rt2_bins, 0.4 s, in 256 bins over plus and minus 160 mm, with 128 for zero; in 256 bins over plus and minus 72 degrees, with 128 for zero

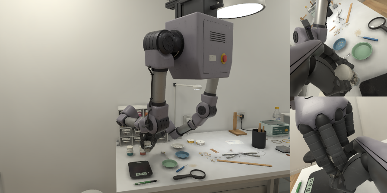R 349 46 863, -44 71 -56, 82 56 7, 38, tips 15 19 124, 23 71 125, 5 73 126, -12 43 56, -28 40 51. L 351 44 898, 0 0 -100, 34 94 0, 37, tips 19 -20 124, 23 -72 125, 5 -70 125, -12 -43 56, -28 -40 51. Base. Camera -511 743 1332, 77 -62 -13, -63 -78 -3

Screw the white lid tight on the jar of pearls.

0 128 128 128 128 128 136 193 128 128 128 128 128 128 128 128 128 128 128 128 128 128 128 128 128 128 128 128 115 197 127 128 128 128 128 128 128 128 128 128 128 128 128 128 128 128 128 128
